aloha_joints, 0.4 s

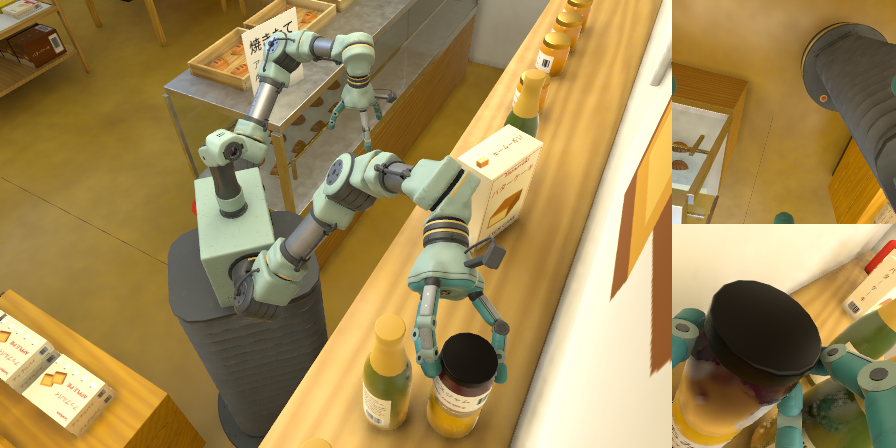R joints 140 -6 79 64 -13 70 -75, 271 -633 1626, -35 -89 -31, -93 36 2, 51, tips 0 -63 149, 13 13 147, -14 13 147. L joints 139 40 -104 98 -98 131 -80, 406 217 1325, 0 0 -100, 0 -100 0, 142, tips 0 82 147, 71 -41 147, -71 -41 147. Torso joints 431. Camera 111 -859 2179, 12 65 -75, 97 -25 -5
[2.434, 0.698, -1.813, 1.703, -1.708, 2.279, -1.388, 1.00, 0.000, 0.082, 0.147, 0.071, -0.041, 0.147, -0.071, -0.041, 0.147, 2.446, -0.106, 1.385, 1.122, -0.234, 1.215, -1.303, 0.36, 0.000, -0.063, 0.149, 0.013, 0.013, 0.147, -0.014, 0.013, 0.147, 0.431]

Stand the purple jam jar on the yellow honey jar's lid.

[2.434, 0.697, -1.814, 1.702, -1.708, 2.279, -1.389, 1.00, 0.000, 0.082, 0.147, 0.071, -0.041, 0.147, -0.071, -0.041, 0.147, 2.444, -0.107, 1.386, 1.124, -0.234, 1.214, -1.305, 0.45, 0.000, -0.065, 0.150, 0.020, 0.017, 0.146, -0.021, 0.017, 0.146, 0.431]
